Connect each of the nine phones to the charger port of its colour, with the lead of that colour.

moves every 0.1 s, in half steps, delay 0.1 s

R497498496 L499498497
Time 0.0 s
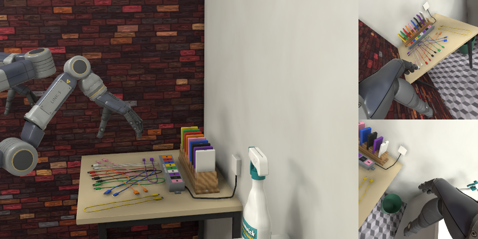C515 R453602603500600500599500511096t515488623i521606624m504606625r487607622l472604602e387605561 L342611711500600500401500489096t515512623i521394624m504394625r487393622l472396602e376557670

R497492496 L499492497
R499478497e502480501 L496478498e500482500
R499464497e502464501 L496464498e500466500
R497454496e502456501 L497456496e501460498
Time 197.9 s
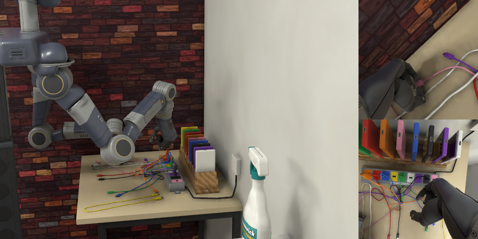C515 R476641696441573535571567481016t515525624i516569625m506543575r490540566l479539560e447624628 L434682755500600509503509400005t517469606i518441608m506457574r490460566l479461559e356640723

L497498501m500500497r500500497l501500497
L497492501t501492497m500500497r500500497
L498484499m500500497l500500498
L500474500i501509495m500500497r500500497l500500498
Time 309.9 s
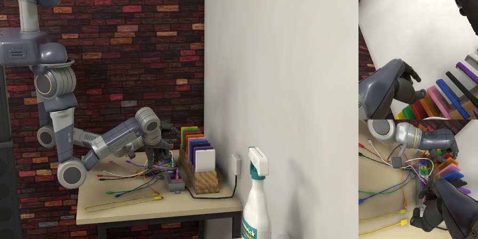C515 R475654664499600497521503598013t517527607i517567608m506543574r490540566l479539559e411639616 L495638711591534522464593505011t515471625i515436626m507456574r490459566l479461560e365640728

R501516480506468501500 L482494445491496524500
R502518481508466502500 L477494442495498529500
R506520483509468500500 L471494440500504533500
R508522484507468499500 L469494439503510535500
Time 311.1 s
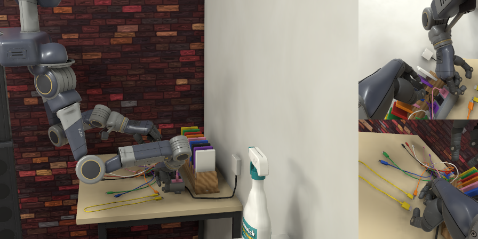C515 R483673658496600508459491591013t517527607i517567608m506543574r490540566l479539559e428633608 L476638675553583516417547530011t515471625i515436626m507456574r490459566l479461560e377639728

hold
hold
hold
hold
L498500504
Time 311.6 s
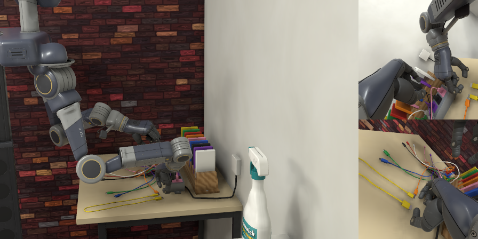C515 R483674658497600508458491590013t517527607i517567608m506543574r490540566l479539559e428633608 L475638675552584516417545532011t515471625i515436626m507456574r490459566l479461560e378639728

R496498503 L497500505
hold
hold
hold
R508518502500504500500
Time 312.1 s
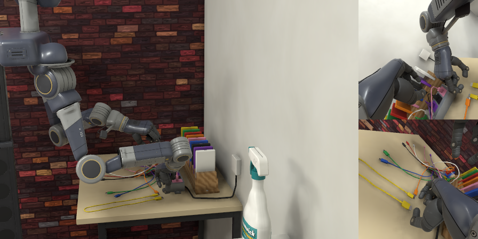C515 R483674658497600508459491591013t517527607i517567608m506543574r490540566l479539559e428633608 L475638675552584516417545532011t515471625i515436626m507456574r490459566l479461560e377639728

R516536503497508501500
R517532506
R513520506
R505514504
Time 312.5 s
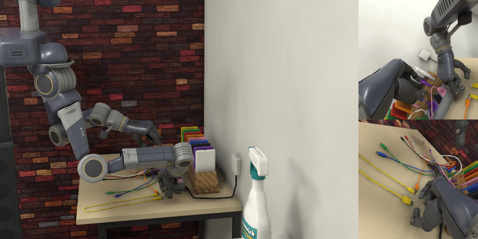C515 R486679659496600507462492592013t517527607i517567608m506543574r490540566l479539559e429632609 L475638675552584516417545532011t515471625i515436626m507456574r490459566l479461560e377639728

R497510501501500498500
R487506496
R479502492
R475500492
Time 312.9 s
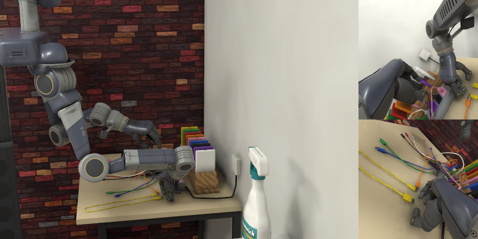C515 R486682659496600508462491592013t517527607i517567608m506543574r490540566l479539559e429633609 L475638675552584516417545532011t515471625i515436626m507456574r490459566l479461560e377639728

R475498492
R479500492
R483502494
hold
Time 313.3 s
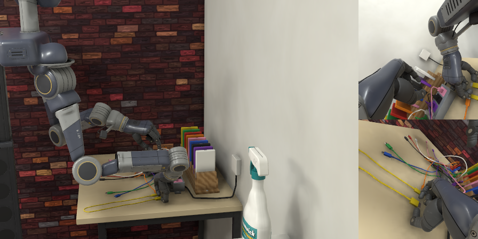C515 R481682657497600508462491592013t517527606i517567608m506543574r490540566l479539559e424635609 L475638675552584516417545532011t515471625i515436626m507456574r490459566l479461560e377639728

hold
hold
Rt501504500i501496500 Lt500503500i500496500
Rt501505500i501495500 Lt500505500i500495500
Lt500504500
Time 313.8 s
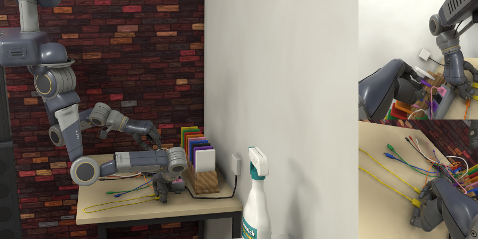C515 R480682656497600508462491592012t517528606i517567608m506543574r490540566l479539559e423635610 L475638675552584516417545532011t515472625i515435626m507456574r490459566l479461560e377639728

Ri500495500
Ri500495500
Rt500501500i500495500
Rt500499499i500499499
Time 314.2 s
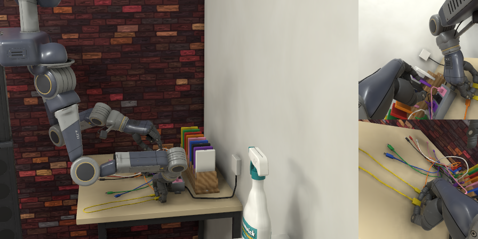C515 R480682656497600508462491592005t518532606i518561608m506543574r490540566l479539559e423635610 L475638675552584516417545532017t515475625i515431626m507456574r490459566l479461560e377639728

Rt500502499i501497498m500500498r500500498l500500499
Rt500505497i501495496m500500497r500500497l501500497
Rt501506497i501494497m500500497
Rt501507497i501493497m500500497r500500497l501501497
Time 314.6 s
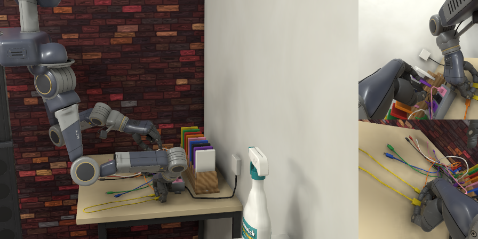C515 R480682656496600508462491592004t518532606i518560607m506544572r490540564l479539558e423635610 L475638675552584516417545532017t515475625i515431626m507456574r490459566l479461560e377639728

R498492499i501492497m500500497r500500497l501500497
R498484499m500500497l500500498
R497472501m500500497r500500497l500500498
R497466501
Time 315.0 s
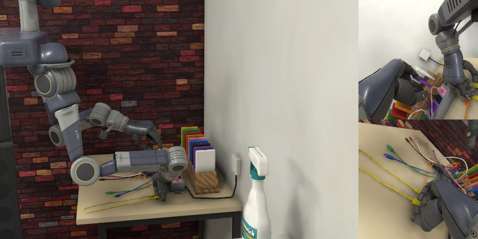C515 R480681656496600508462491592004t518533606i518560608m506544569r490540561l479539555e423635610 L475638675552584516417545532017t515475625i515431626m507456574r490459566l479461560e377639728

R497478501m500500497r500501497l500501498 L496496503494502495500
R497492501 L494494504486502487500
Rm500500497l500501498 L493492505474504476500
Rm500501498r500501498 L494488508465510468500
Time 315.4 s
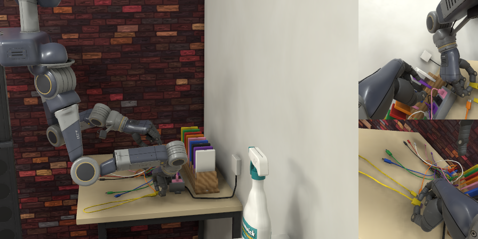C515 R480676656497600508462491592004t518533606i518560608m506544565r490541558l479540553e423635609 L475638675556582512419550531017t515475625i515431626m507456574r490459566l479461560e373640728

L493488510464514465500
L492490507466518464500
Rm500501499r499502499l500501499 L493492505470522466500
L493490505472526467500
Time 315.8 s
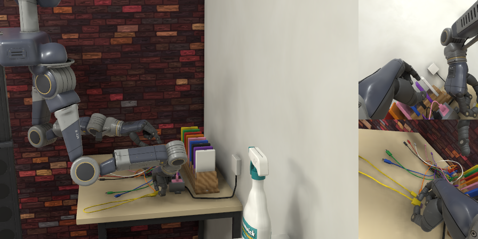C515 R480676656497600508462491592004t518533606i518560608m506545563r490542556l478541551e423635609 L475635676574566486437575521017t515475625i515431626m507456574r490459566l479461560e354640725

L495490506474530466500
L495488506474534466500
L495488506478538467500
R498494499 L497486507482544467500
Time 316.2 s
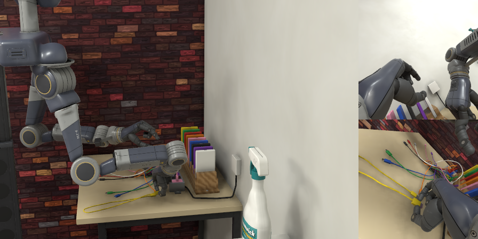C515 R480676656497600508462491592005t518533606i518560608m506545562r490543555l478542551e423635609 L475632676581541458462591515017t515475625i515431626m507456574r490459566l479461560e350639722

R494476495 L499486506486550469500
R489458490501504503500 L499484506493554472500
R486456487500518513500 L497482505503556479500e593496547
R486462487501534525500 L496480505513556491500
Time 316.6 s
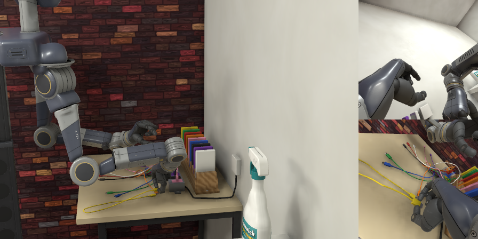C515 R479672655496600508463491592005t518533606i518560608m506545562r490543555l478542551e422635609 L474629677567518428489598515017t515475625i515431626m507456574r490459566l479461560e364640727

R487470489501544534500 L496480505527546504500
R488476492502548538500 L494480499540534515500
R489480495503546541500 L491484496547514522500
R489480499504544542500 L491488496549494528500
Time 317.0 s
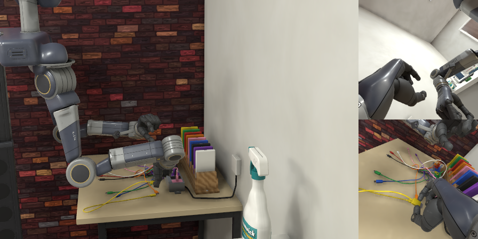C515 R476665653476596513495485599005t518533606i518560608m506545562r490543555l478542551e420636610 L473625677539534414495594535017t515475625i515431626m507456574r490459566l479461560e379638737

R490480502505544545500 L491492496548482525500
R491480505507540545500 L492496494545476522500
R491480509512536545500 L494500495541470520500
R490478517519532544500e488502503 L495502496540468519500
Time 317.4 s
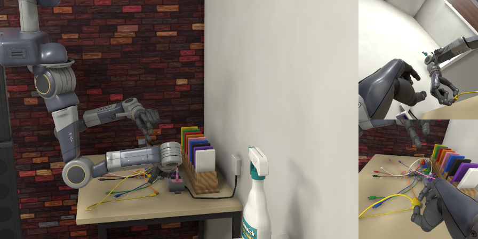C515 R473660654453583529531486594005t518533606i518560608m506545562r490543555l478542551e418637612 L471625676537568437475573564017t515475625i515431626m507456574r490459566l479461560e378637740

R491472529527526542500 L496504494539468516500
R493468539532524540500 L496506494540466515500
R493466552535524539500 L496508494539462516500
R494466559534526541500 L499510493537460515500
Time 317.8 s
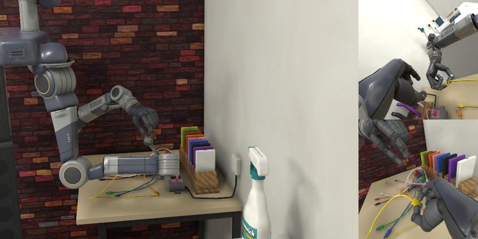C515 R471654661438558553555483582005t518533606i518560608m506545562r490543555l478542551e415638614 L471627676538587469450548572017t515476625i515431626m507456574r490459566l479461560e381636740

R497474552526522534500 L502512496528466511500
R501482536516516527500 L503512499519476507500
R499490520508508515500 L502508501512488503500
hold
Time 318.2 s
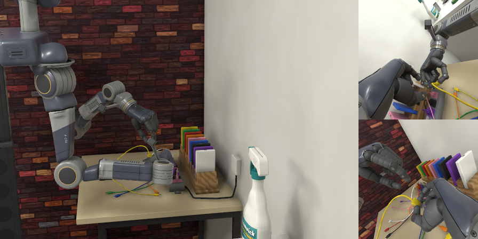C515 R471647672437529572571485569005t518533606i518560608m506545562r490543555l478542550e409639618 L471630676534594497430527566017t515475625i515431626m507456574r490459566l479461560e390634739

hold
hold
hold
hold
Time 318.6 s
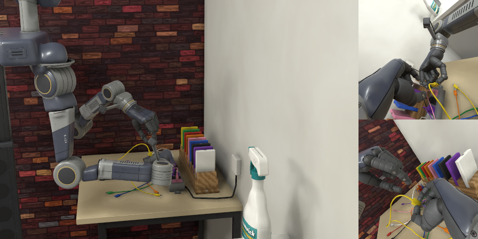C515 R471646673437526573572486567005t518533606i518560608m506545562r490543555l478542550e409639618 L471630676534594500429526565017t515475625i515431626m507456574r490459566l479461560e391633739

hold
hold
hold
hold
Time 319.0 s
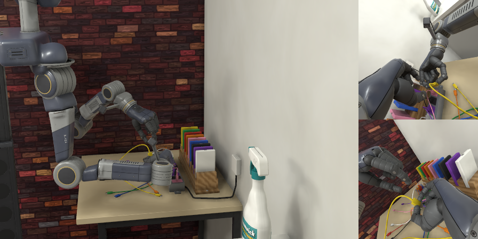C515 R471646673437527573572486567005t518533606i518560608m506545562r490543555l478542550e409639618 L471630676534594500429526565017t515475625i515431626m507456574r490459566l479461560e391633739

L503520499497494501500t500494500i500505500
L506542496496488500500t500493500i500506500
L500546487t500493500i500506500
L491538478t500495500i500506500
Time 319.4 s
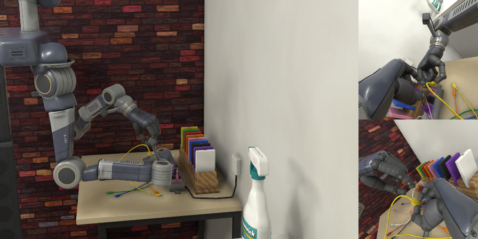C515 R471646673437527573572486568005t518533606i518560608m506545562r490543555l478542550e409639618 L472635676533594500426526562012t515471625i515434626m507456574r490459566l479461560e388635737

L490526480t500495500i500506500
Rt499507496 L493512488t500495500i501506500
L495504496500498500500t500495500i501506500
Lt500495500i501506500
